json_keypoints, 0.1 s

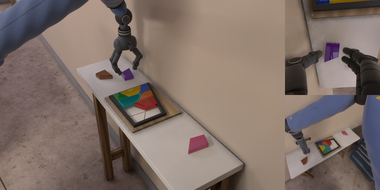R 692 -578 52, 0 1 -100, -67 74 1, 60, tips 0 -42 176, 15 41 178, -15 41 178. Base. Camera -515 -1110 820, 76 29 -58, 33 -94 -3
{"arm": {"points": [692.4, -578.6, 172.4, 719.3, -607.3, 52.2, 665.6, -547.9, 52.6], "thumb": [0.0, -41.9, 176.5], "index": [15.2, 40.7, 178.0], "middle": [-15.2, 40.6, 178.3]}, "base": [0.0, 0.0, 0.000]}

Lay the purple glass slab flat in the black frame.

{"arm": {"points": [696.4, -581.3, 153.2, 718.3, -605.9, 32.1, 669.0, -550.9, 34.5], "thumb": [0.0, -38.9, 176.5], "index": [15.2, 37.7, 178.0], "middle": [-15.2, 37.7, 178.3]}, "base": [-0.1, 0.0, 0.000]}
